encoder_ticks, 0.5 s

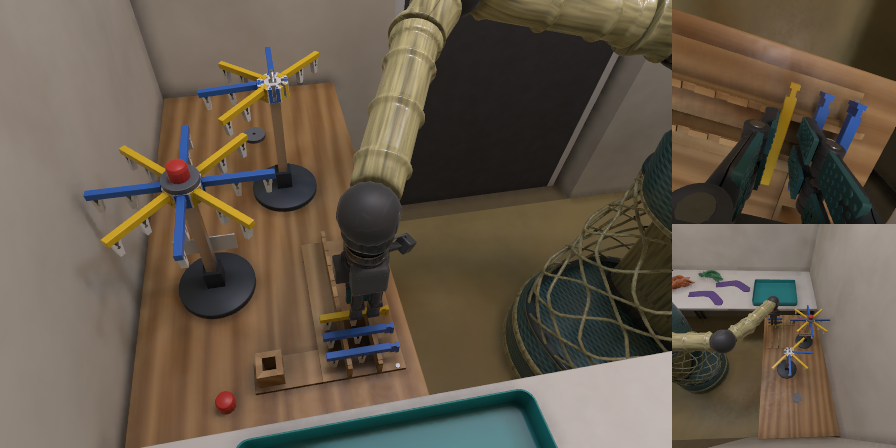R joints 104 23 66 80 107 75 -116, 862 -47 811, -1 0 -100, 20 98 -1, 21. Torso joints 504. Base. Camera 1056 314 1497, -24 -60 -76, -93 37 0
3233,2307,2799,2958,3264,2905,725,21,504,0,0,2048

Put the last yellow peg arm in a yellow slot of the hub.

3218,2309,2792,2961,3249,2881,728,21,504,0,0,2048
